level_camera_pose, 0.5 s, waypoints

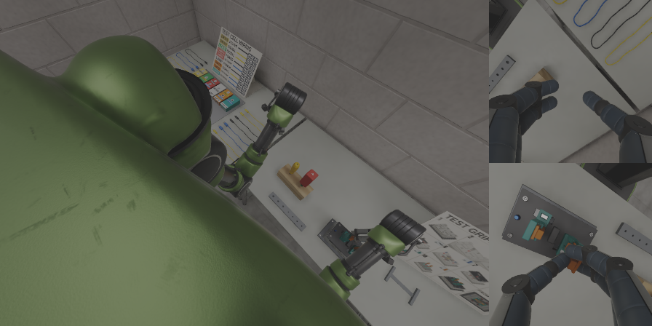R 463 729 10, -21 98 -3, -94 -20 26, 0, tips 0 -9 145, 12 3 144, -12 12 146. L 151 588 461, 1 100 0, 15 0 99, 29, tips 0 24 145, 12 -22 146, -12 -23 147. Base. Camera 888, 0 90 43, 100 0 0
R616682252479598497406480526000t500500500i500500500m500500500 L538647365501600500515500599029t500500500i500500500m500500500 B500500500

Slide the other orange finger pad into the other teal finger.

R614683251490599507404488525000t500505498m500489495 L538647365500600500516500599029m500500499
